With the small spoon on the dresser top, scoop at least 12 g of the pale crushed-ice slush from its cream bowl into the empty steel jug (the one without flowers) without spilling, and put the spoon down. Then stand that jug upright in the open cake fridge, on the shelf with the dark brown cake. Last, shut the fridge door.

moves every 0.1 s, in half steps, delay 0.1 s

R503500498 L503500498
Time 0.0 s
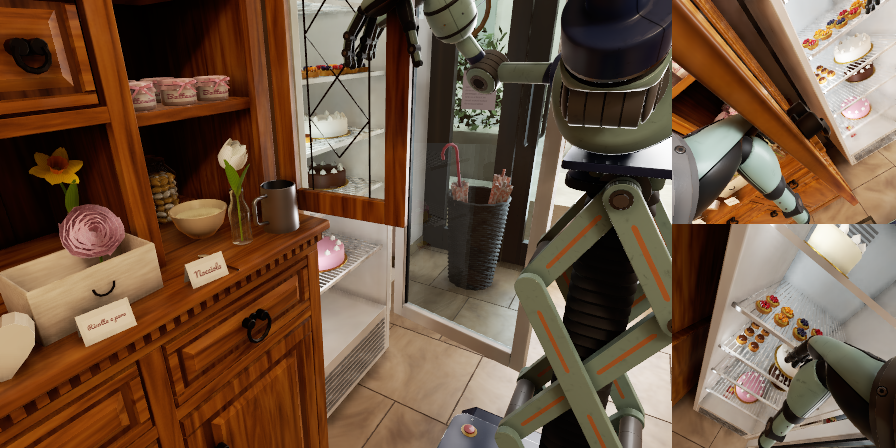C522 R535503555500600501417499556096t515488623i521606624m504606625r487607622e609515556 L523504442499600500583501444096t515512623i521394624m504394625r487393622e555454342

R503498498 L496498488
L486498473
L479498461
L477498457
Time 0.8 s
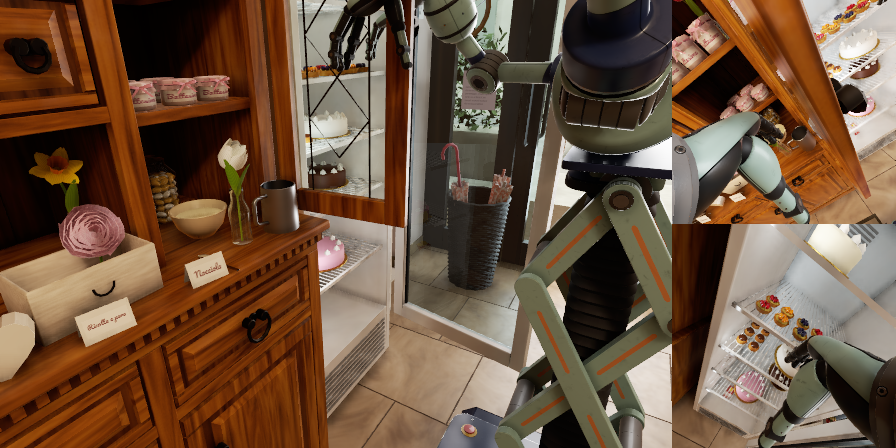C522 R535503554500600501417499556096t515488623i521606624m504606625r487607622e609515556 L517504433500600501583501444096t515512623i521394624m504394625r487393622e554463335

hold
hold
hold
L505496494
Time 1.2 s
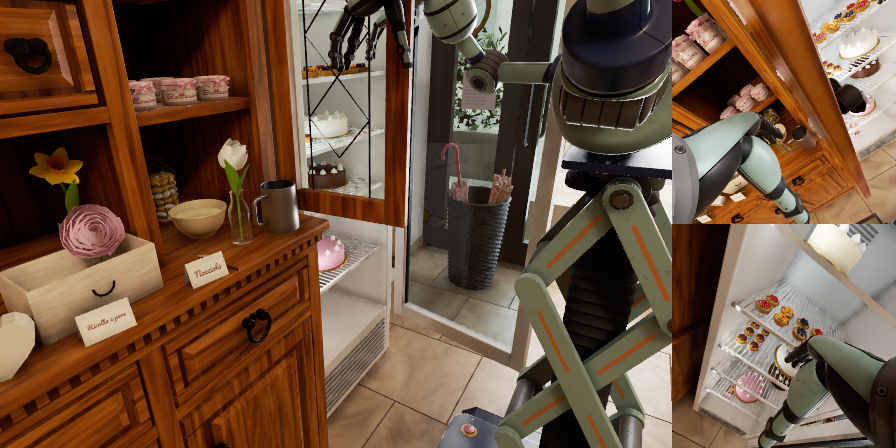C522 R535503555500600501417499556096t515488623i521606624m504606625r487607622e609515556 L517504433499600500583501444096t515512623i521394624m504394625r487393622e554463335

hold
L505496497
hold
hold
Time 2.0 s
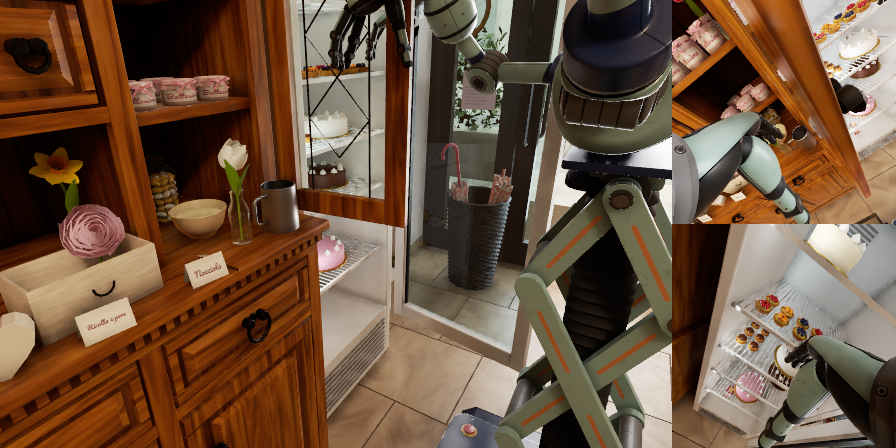C522 R535503555500600501417499556096t515488623i521606624m504606625r487607622e609515556 L517503433499600501583501444096t515512623i521394624m504394625r487393622e554463335

L476498497514494500500
L465498496519492499500
L455500495525490497500e466536497
L447504494529488496500e462548495
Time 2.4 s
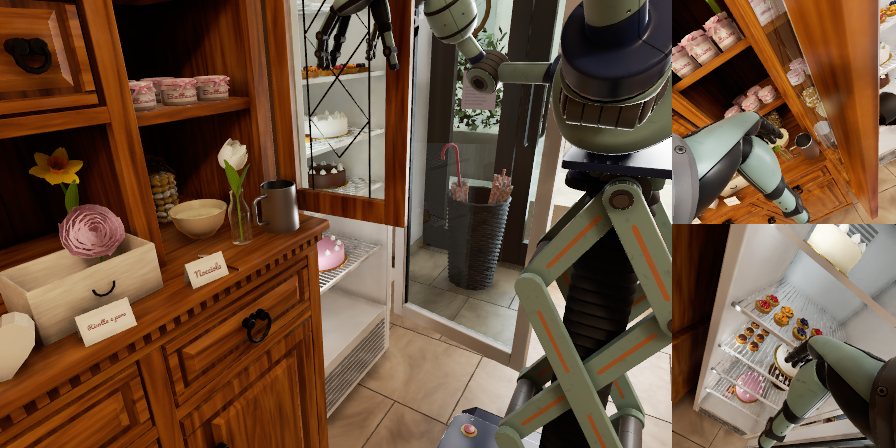C522 R536503555500600501417499556096t515488623i521606624m504606625r487607622e609515556 L511503434500599513585507449096t515512623i521394624m504394625r487393622e552468332

L439508490532486497500
R502498496 L431512486535482497500
L426518482538480495500
L425526477538480495500
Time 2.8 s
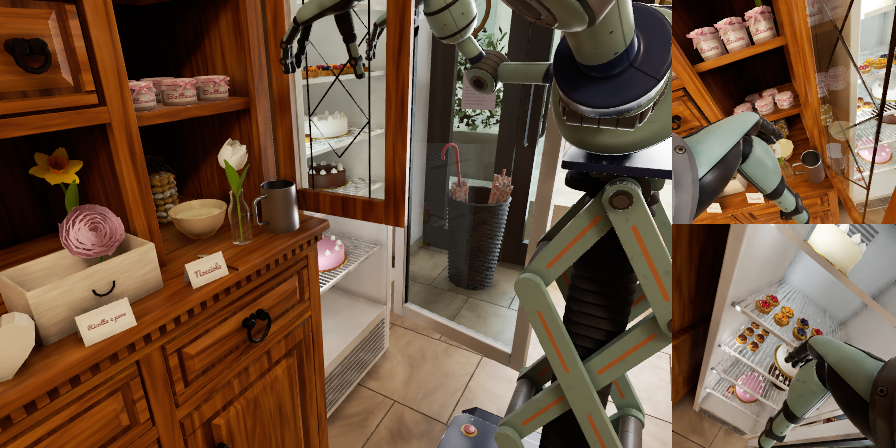C522 R535503555500600501417499556096t515488623i521606624m504606625r487607622e609515556 L496505433501593538591515462096t515512623i521394624m504394625r487393622e546483327

L424536473540478494500
L426546469539478492500
L431556468539478492500
L436566469536478492500
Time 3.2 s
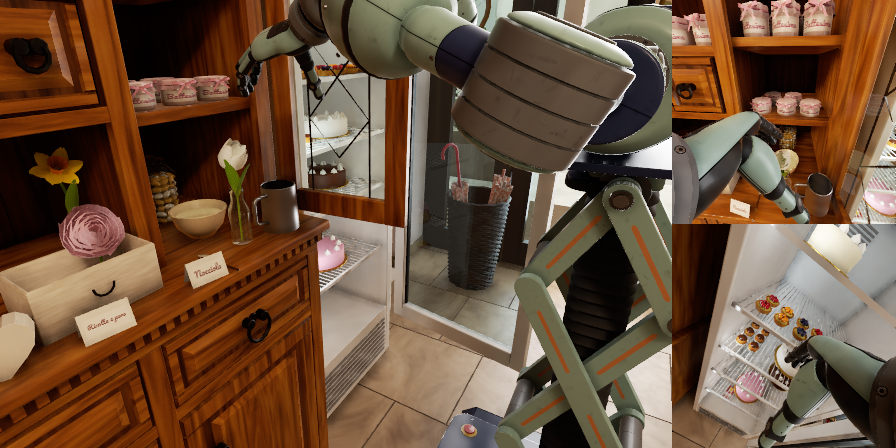C522 R535503555500600501417499556096t515488623i521606624m504606625r487607622e609515556 L478513430498578563597518482096t515512623i521394624m504394625r487393622e542508324

L445574471533480491500e506550498
L454578474531480492500e508546501
L465582478530482491500e510546503
L474584484527484490500e505544511
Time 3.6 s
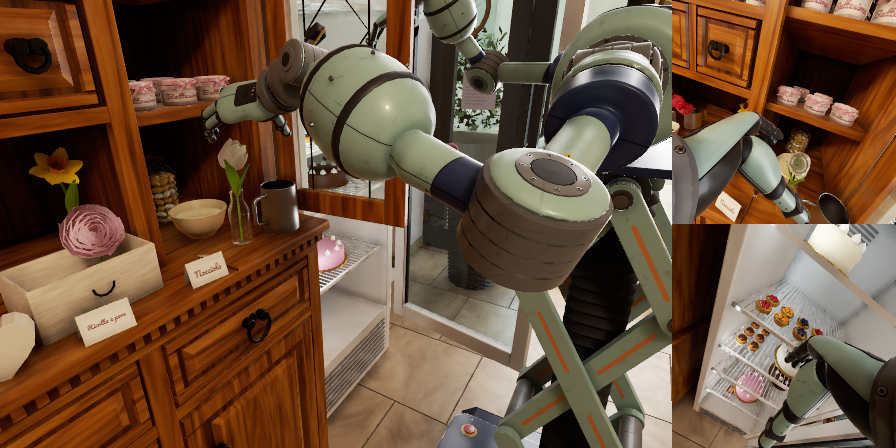C522 R535503555500600501417499556096t515488623i521606624m504606625r487607622e609515556 L464529425491559580599514502096t515512623i521394624m504394625r487393622e544532324

L480588490523486491500e504550517
L487580492520488493500e502548520
L492572496517490493500e499548523
L496564498517490493500e497548527
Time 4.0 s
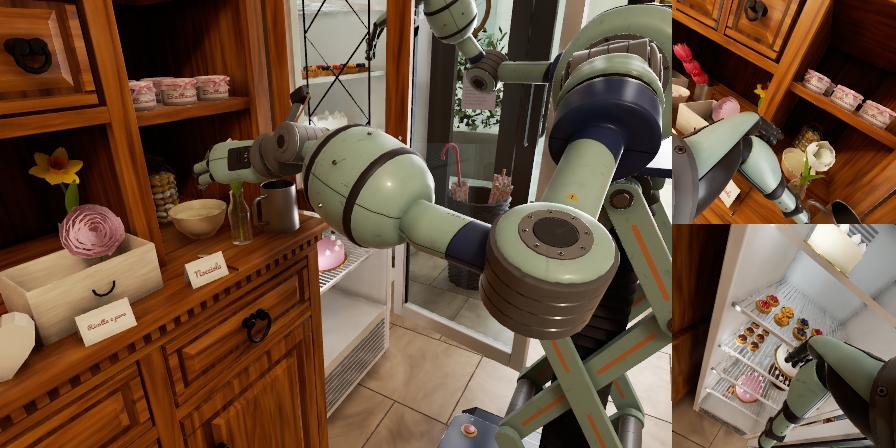C522 R535503555500600501417499556096t515488623i521606624m504606625r487607622e609515556 L458546423486546588599506513096t515512623i521394624m504394625r487393622e549544326

L500552500514492495500e495544528
L503538500509494496500e494536526
L504526499507496495500
L505514497
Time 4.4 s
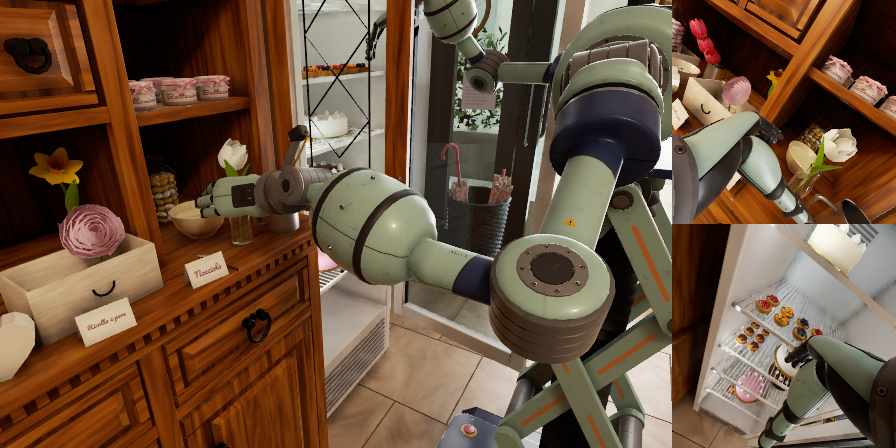C522 R535503555500600501417499556096t515488623i521606624m504606625r487607622e609515556 L457557424483538591598500518096t515512623i521394624m504394625r487393622e552553328

L505506497
L505500497
hold
hold
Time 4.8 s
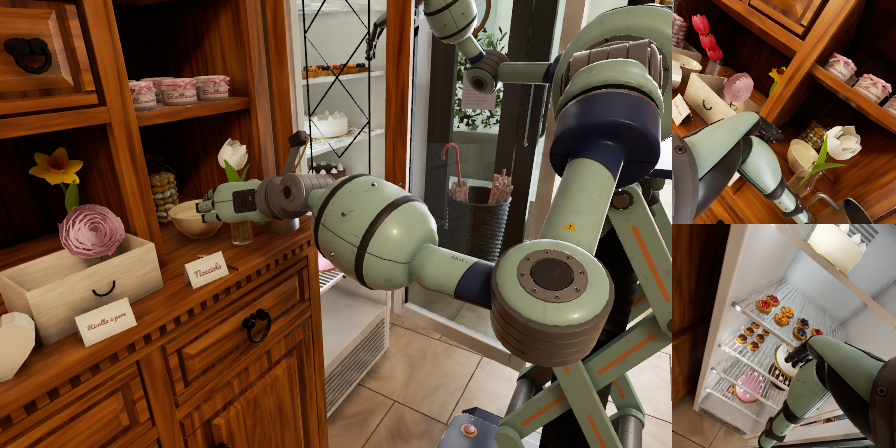C522 R535503555500600501417499556096t515488623i521606624m504606625r487607622e609515556 L457558424483538591598500519096t515512623i521394624m504394625r487393622e552555329

hold
Li501500500r500508501
Li502500500m501500500r500538496
Li502500500m502500500r502562471
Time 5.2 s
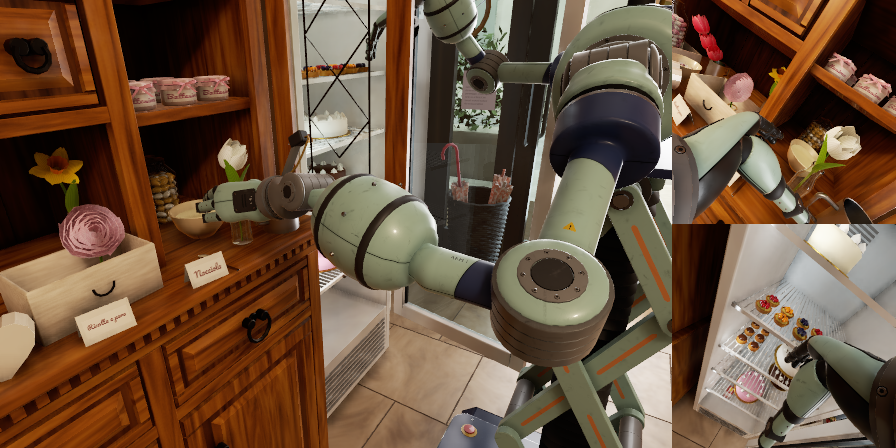C522 R535503555500600501417499556096t515488623i521606624m504606625r487607622e609515556 L457558424483538591598500519096t515512623i522395624m504394625r487400622e552555329

Lr503551451
Lr503524456
Lr501504475
Lr500500491
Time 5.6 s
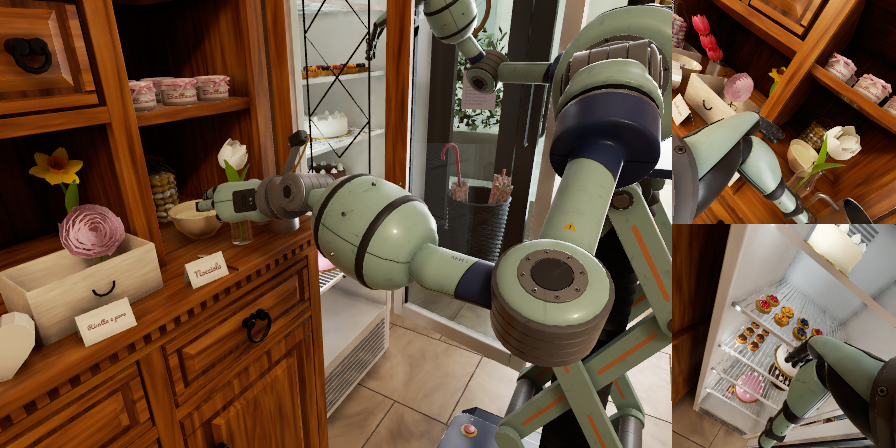C522 R535503555500600501417499556096t515488623i521606624m504606625r487607622e609515556 L457558424483538591598500519096t515512623i523394624m506394625r490460573e552555329

Lr500499496
L502500503t500497501i500506501m500503500
L497502517501500502500t500493501i500510501m500507500r500500499
L490504531t500491501i500511500m500510500
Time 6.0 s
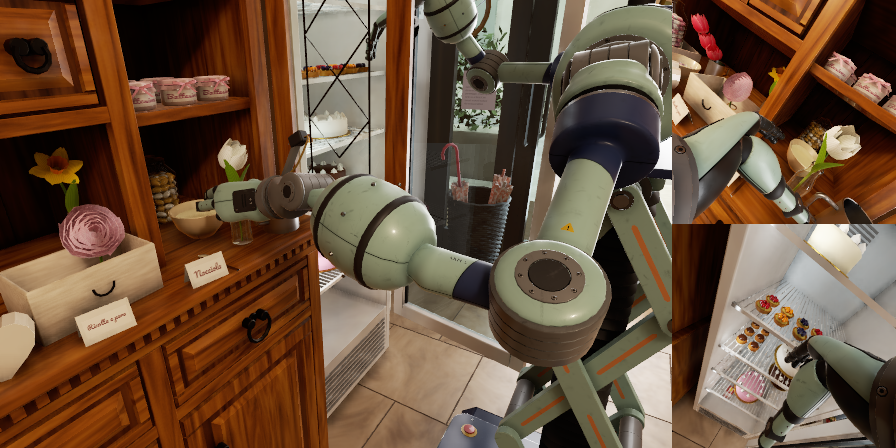C522 R535503554500600501417499556096t515488623i521606624m504606625r487607622e609515556 L457558425483538591598500519096t515511624i523399625m506396625r490459567e552555329

L487508544t500490500i501510500m500510500
L486508549t500490500i501510500m500510500
L485508548t500490500i500506500m500510500
L489508540i500505500m500510500
